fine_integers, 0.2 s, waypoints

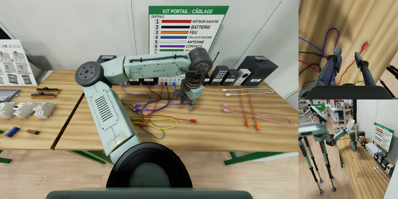R 554 -199 95, 7 -15 -99, -92 -39 -1, 38. Base. Head 0 50. Camera 233 0 510, 64 0 -77, 0 -100 0
55378,-19900,9454,25380,-16815,2222,3796,0,0,0,9,8785

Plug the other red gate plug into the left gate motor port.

52380,-21903,7454,22901,-19577,2161,3798,-38,-28,1,-41,8748
